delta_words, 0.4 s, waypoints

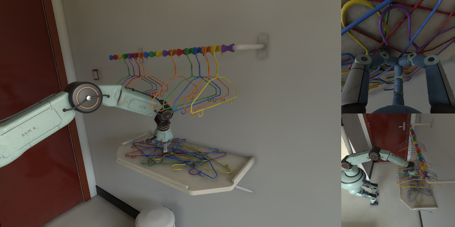R -68 461 990, -7 91 40, -17 -41 90, 1, tips 0 -9 133, 7 6 133, -7 5 133. Base. Camera 490, -2 27 96, 100 7 0

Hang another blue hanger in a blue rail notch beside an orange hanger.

R left 9 up 22 near 7 tipaway 19 ccw 2 close 1t500509495i489492491m511493491 B500500500
